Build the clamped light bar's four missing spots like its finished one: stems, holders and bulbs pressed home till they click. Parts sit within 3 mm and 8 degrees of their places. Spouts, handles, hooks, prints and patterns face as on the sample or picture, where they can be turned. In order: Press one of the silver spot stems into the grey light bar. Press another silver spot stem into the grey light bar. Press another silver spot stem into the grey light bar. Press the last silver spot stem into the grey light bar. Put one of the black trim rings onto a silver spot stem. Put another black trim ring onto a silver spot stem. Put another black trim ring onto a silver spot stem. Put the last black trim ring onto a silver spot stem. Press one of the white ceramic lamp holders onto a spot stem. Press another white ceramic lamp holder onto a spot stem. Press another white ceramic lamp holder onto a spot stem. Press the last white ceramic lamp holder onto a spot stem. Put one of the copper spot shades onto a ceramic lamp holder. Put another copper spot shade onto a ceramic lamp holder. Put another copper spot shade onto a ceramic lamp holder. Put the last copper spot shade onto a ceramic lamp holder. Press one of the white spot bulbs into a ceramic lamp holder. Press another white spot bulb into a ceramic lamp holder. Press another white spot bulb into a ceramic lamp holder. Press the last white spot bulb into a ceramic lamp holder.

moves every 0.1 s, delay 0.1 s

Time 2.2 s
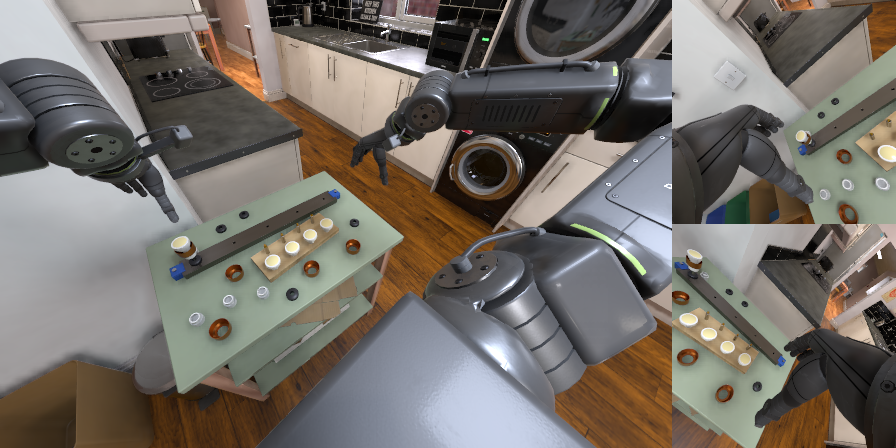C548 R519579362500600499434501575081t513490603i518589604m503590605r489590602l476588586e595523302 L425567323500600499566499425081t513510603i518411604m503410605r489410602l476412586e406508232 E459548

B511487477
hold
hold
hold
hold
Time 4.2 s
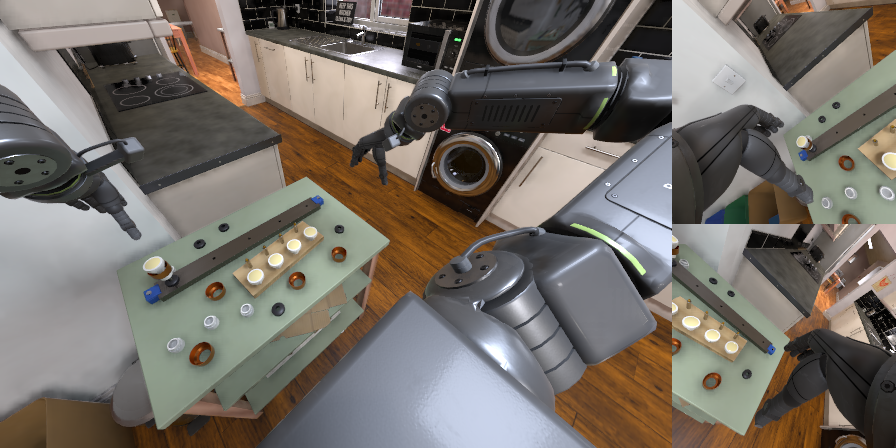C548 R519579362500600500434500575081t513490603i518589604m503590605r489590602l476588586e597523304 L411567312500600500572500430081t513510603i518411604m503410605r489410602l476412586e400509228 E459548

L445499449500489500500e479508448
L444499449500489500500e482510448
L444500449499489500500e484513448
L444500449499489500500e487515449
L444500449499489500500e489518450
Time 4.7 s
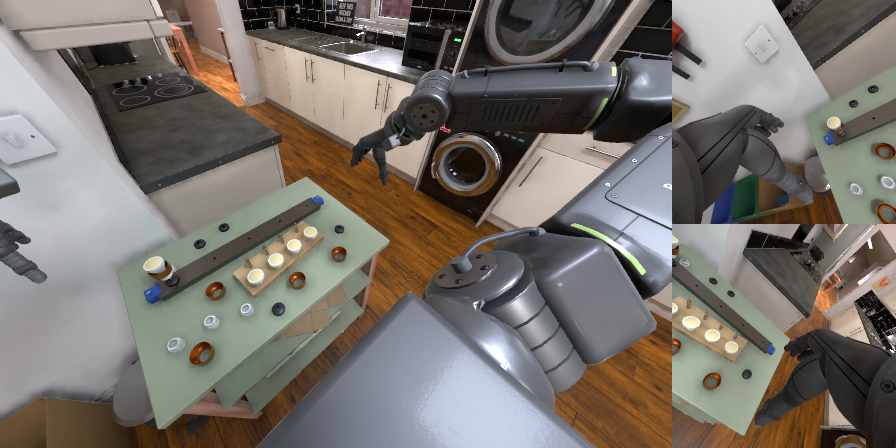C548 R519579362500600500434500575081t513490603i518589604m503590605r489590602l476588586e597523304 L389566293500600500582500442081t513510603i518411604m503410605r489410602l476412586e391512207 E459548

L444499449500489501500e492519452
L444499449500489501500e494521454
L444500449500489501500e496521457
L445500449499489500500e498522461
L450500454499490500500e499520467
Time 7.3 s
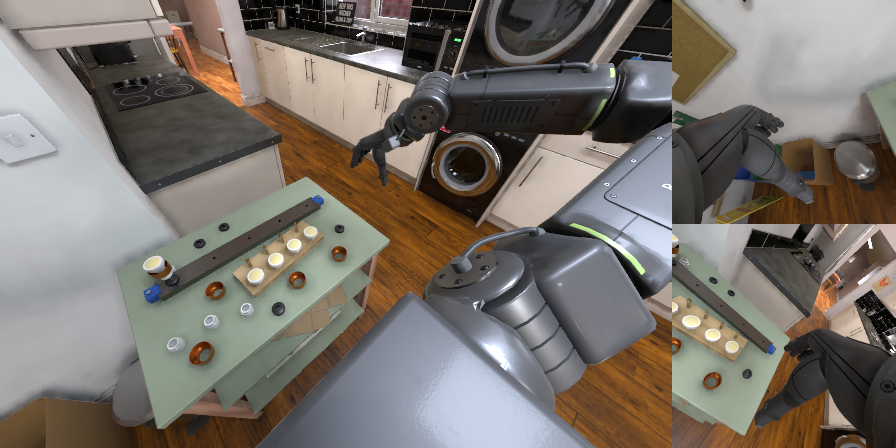C548 R519579362500600500434500575081t513490603i518589604m503590605r489590602l476588586e597524305 L349567258500600500594500465081t513510603i518411604m503410605r489410602l476412586e388528175 E459548

R500531499e499528501 L500531499e499529501
R501532499e499529501 L501533499e499530501
R501531499e500529501 L501531499e499530501
R501527499e500528501 L501527499e500527501
R501526499e500528501 L501526499e500527501
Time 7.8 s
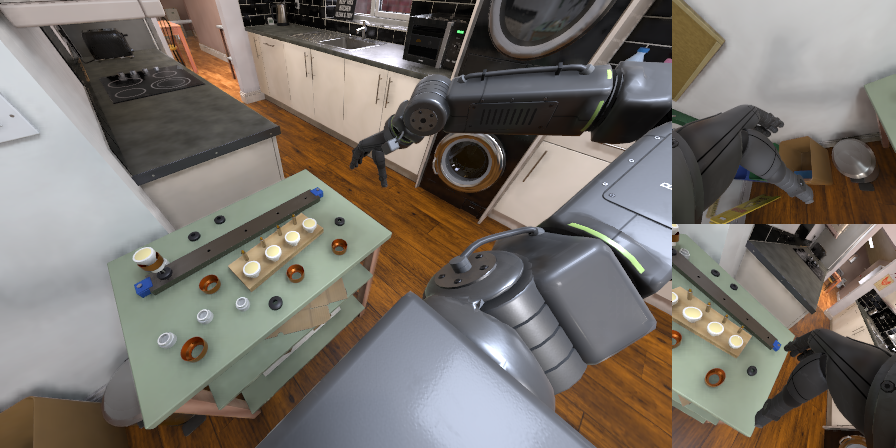C548 R519580362500600500434500575081t513490603i518589604m503590605r489590602l476588586e597524305 L349568258500600500594500465081t513510603i518411604m503410605r489410602l476412586e388528175 E459548

R501526499e500528501 L501526499e500527501
R501526499e500527501 L501526499e500527501
R500526499e500527501 L500526499e500526501
R500526499e500527501 L500525499e500526501
R500526499e500527501 L500525499e500526501
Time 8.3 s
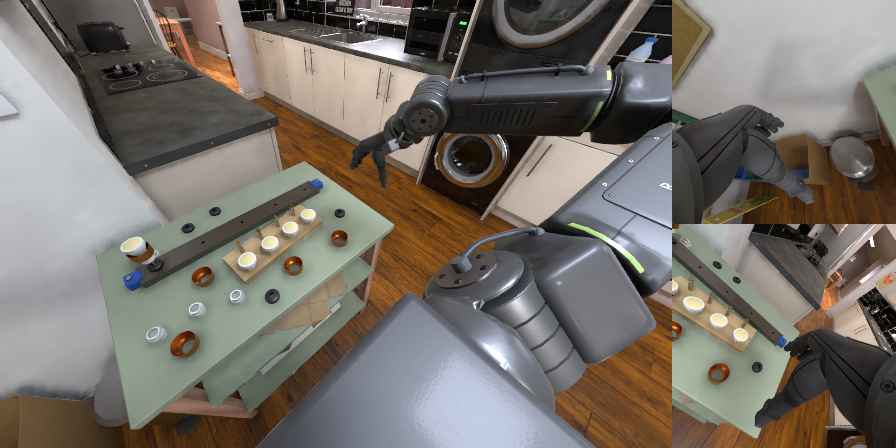C548 R519580362500600500434500575081t513490603i518589604m503590605r489590602l476588586e597524305 L349568258500600500594500465081t513510603i518411604m503410605r489410602l476412586e388528175 E459548

R501525499e500527500 L501525499e500526501
R501526499e500527500 L501526499e500527501
R501527499e500528500 L501527499e500527501
R501527499e500528500 L501527499e500527501
R500523499e500528500 L500523499e500526501
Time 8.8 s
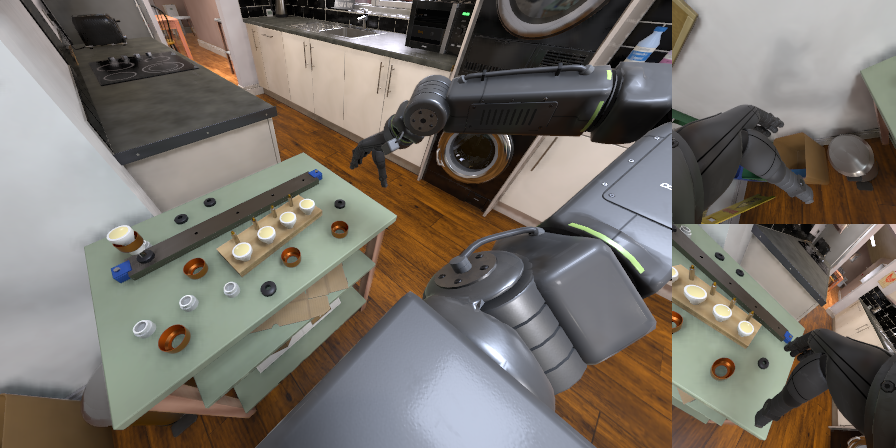C548 R519580362500600500434500575081t513490603i518589604m503590605r489590602l476588586e597524305 L349568258500600500594500465081t513510603i518411604m503410605r489410602l476412586e388528175 E459548

R500517499e500523500 L500517499e500522502
Re500515500
hold
hold
R501500499 L501500499
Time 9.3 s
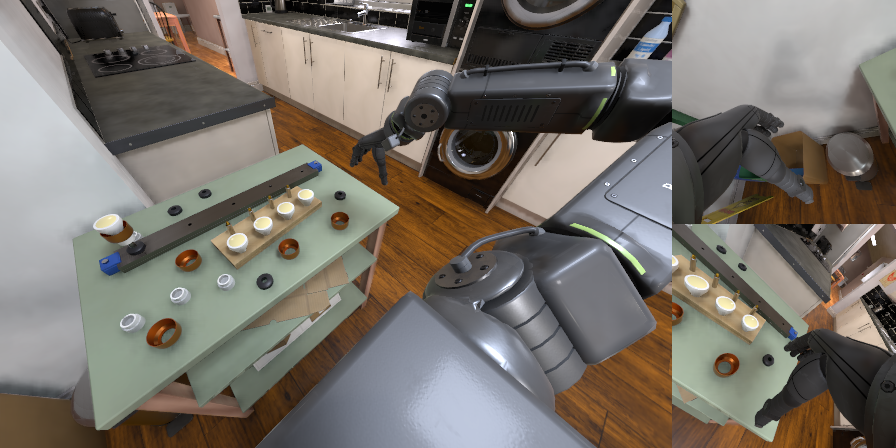C548 R519578362500600500434500575081t513490603i518589604m503590605r489590602l476588586e597523304 L349566258500600500594500465081t513510603i518411604m503410605r489410602l476412586e388527175 E459548

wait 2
E509499
E533496
E565493
E595490
E608488
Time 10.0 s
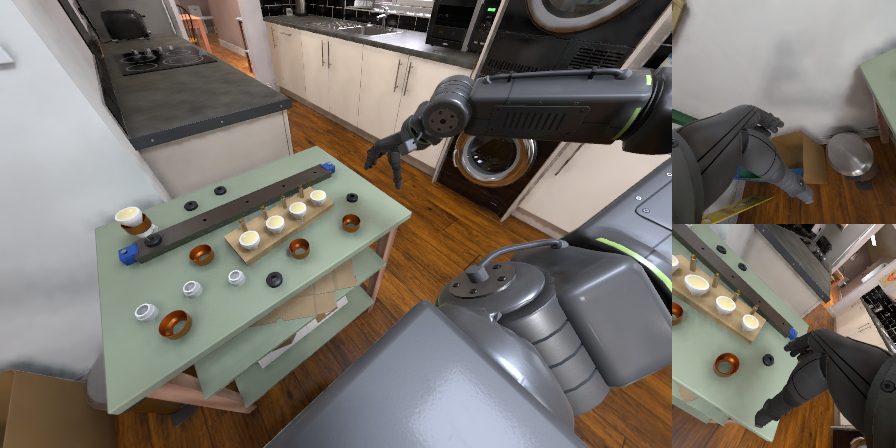C547 R532579359500600500442500582081t513490603i518589604m503590605r489590602l476588586e604524294 L353566273500600500590500456081t513510603i518411604m503410605r489410602l476412586e383528186 E464547

E601489
E572492
hold
hold
hold
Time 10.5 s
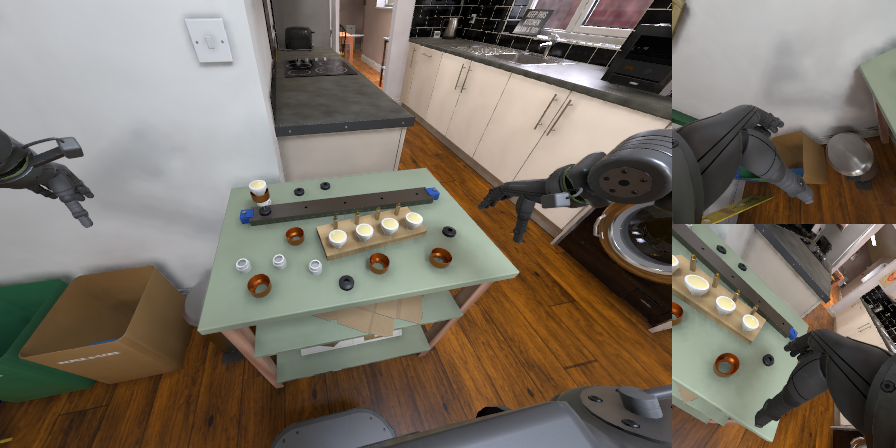C544 R585580331500600500484500599081t513490603i518589604m503590605r489590602l476588586e621525241 L386567332500600500561500421081t513510603i518411604m503410605r489410602l476412586e375529241 E490545

hold
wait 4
Ri501500500r500489501l500497502
Rm501500500r500467495l501480506
Ri502500500m502500500r501449473l505453495
Rr502457459l506449470
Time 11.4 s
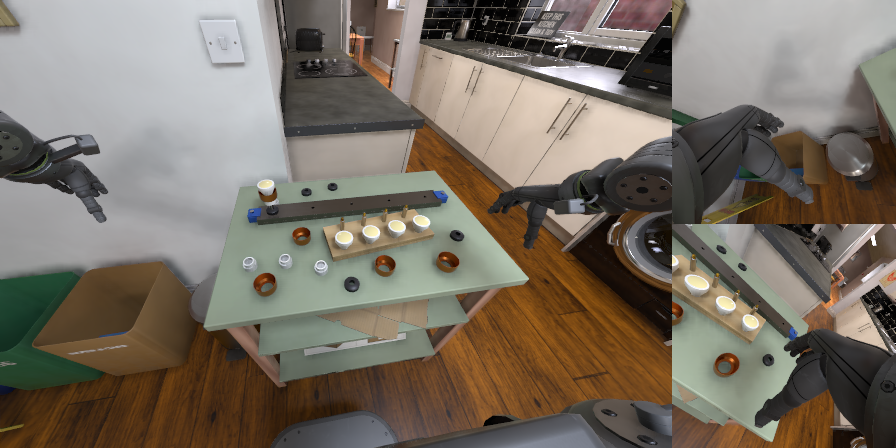C544 R587580329500600500486500599081t513490603i518589604m504590605r489575603l477581589e621525239 L388568334500600500560500420081t513510603i518411604m503410605r489410602l476412586e375529243 E491544

Rr502479461l504469461
Rr501495481l501493471
Rl500500490
Rr500501497l500500496
R500500500r500501497
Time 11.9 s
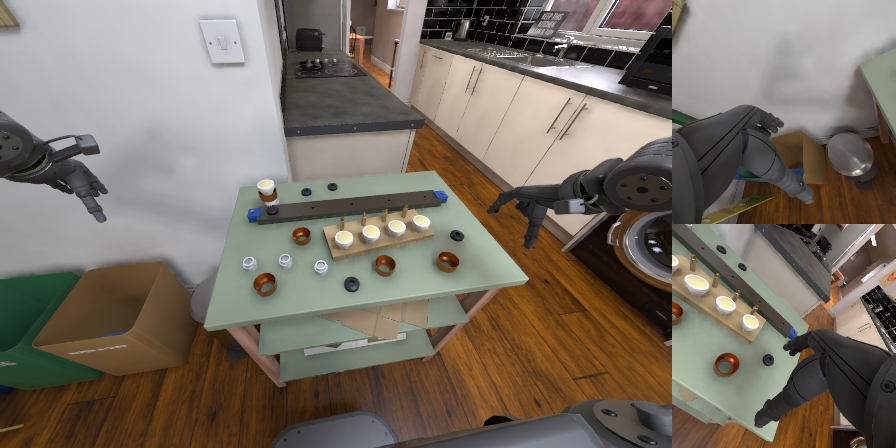C544 R587580329500600500486500599081t513489603i520589604m505590605r492533558l482532552e621525239 L388568334500600500560500420081t513510603i518411604m503410605r489410602l476412586e375529243 E491544

R501502503500501502500r500500498e504509503
R502505508500503505500r500500499e508521508
R501510515500504508500e512536514
R497516523500505510500e513548524
R488520532499505512500e511558536
R476522541498504512500e506562550
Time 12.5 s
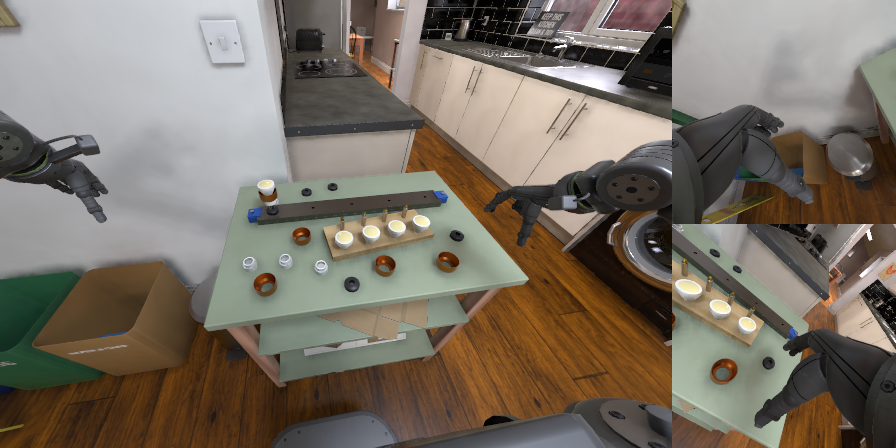C544 R587583334492600500489500599081t513489603i520589604m505590605r492534556l482532551e625534243 L388568334500600500560500420081t513510603i518411604m503410605r489410602l476412586e375529243 E491544

R461521548497502510500e496562565
R447516553497500507500e484553577 Le500500501
R433509554497497502500e471540586
R424498553498496497500e461523587
R420487548500495492500e453505584
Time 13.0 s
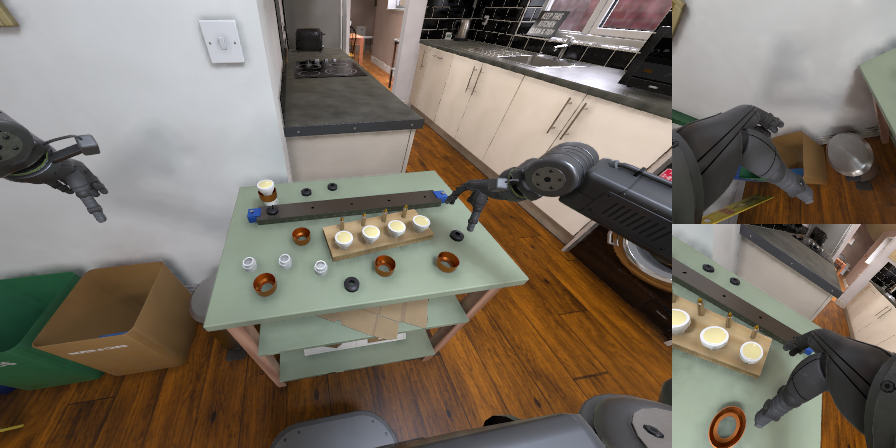C544 R572591353479598495492503600081t513489603i520589604m505590605r492534556l482532551e622557268 L388568334500600500560500420081t513510603i518411604m503410605r489410602l476412586e375529243 E491544

R423478541503496489500e448491576
R430473533505496487500e449483563
R442472524506498487500e454479550
R456475516506499489500e462480535
R472482510504500492500e474484522 Le501498501
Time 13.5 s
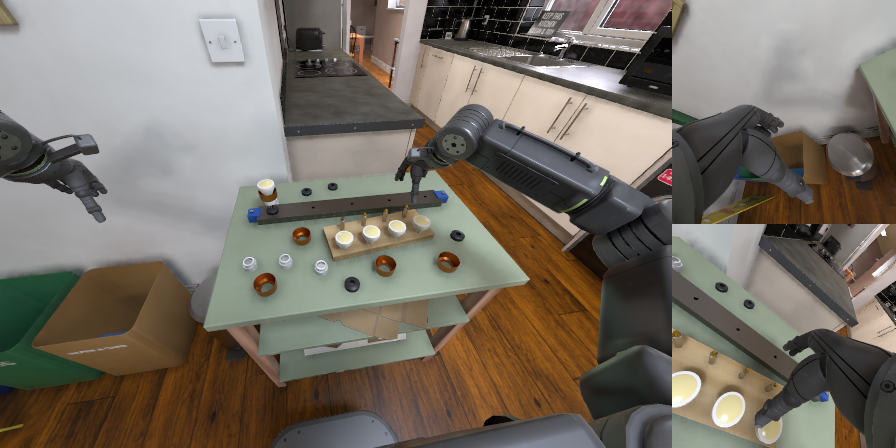C544 R543583370493600496486503599081t513489603i520589604m505590605r492534556l482532551e604555297 L388568333500600500560500420081t513510603i518411604m503410605r489410602l476412586e375529243 E491544

R486490505503500496500
R495495501
hold
hold
hold
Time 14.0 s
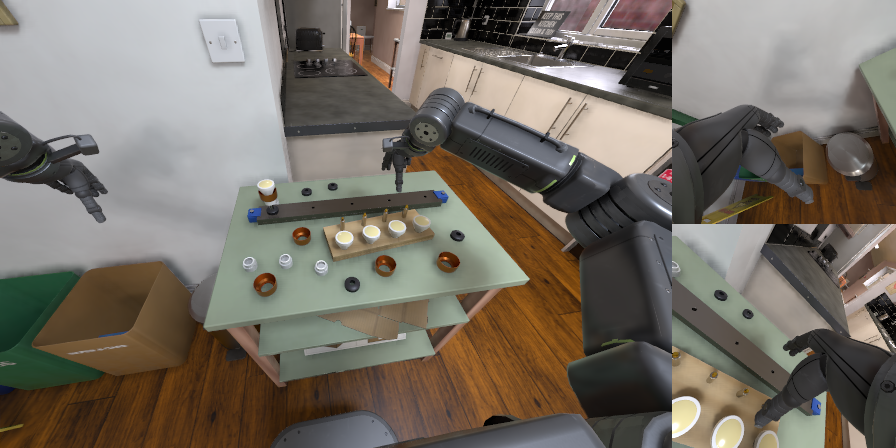C544 R536579373500600500486500599081t513489603i520589604m505590605r492534556l482532551e597551302 L388568333500600500560500420081t513510603i518411604m503410605r489410602l476412586e375528243 E491544

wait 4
R501499498
hold
hold
hold
R501508499t500502501i500495501m500498500e500500500
R501517499t500507501i500490501m500492500e501498499
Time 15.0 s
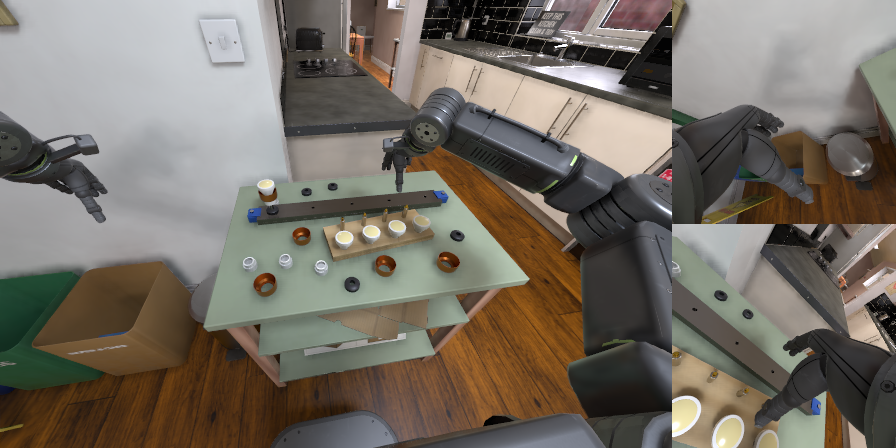C544 R536579372500600500486500599081t513489603i520589604m505590605r492534556l482532551e598551302 L388568333500600500560500420081t513510603i518411604m503410605r489410602l476412586e375528243 E491544

R501530499t500511501i500486501m500488500e504498497
R501538499t500512501i500488500m500488500e503501497 Le501497501
R501541498500499500500t500512500i500489500m500488500e503506498
R501540498t500511500i500489500m500488500
R501533499t500511500i500489500m500488500
